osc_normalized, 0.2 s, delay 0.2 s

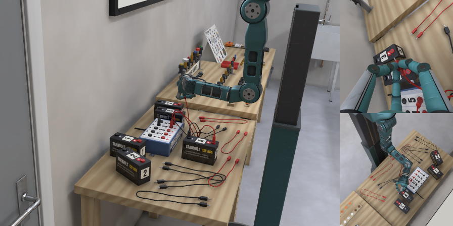R 389 -208 186, 21 -64 -74, -43 62 -66, 5, tips 0 -4 150, 12 7 151, -12 7 150. Base. Camera -56 1632 888, 25 -89 -39, -95 -30 6

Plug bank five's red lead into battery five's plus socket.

[-0.002, 0.012, -0.064, 0.336, 0.050, -0.180, 1.00, 0.000, 0.000, 0.000, 0.000, 0.000, 0.000, 0.000, 0.000, 0.000, 0.000, 0.000, 0.000]
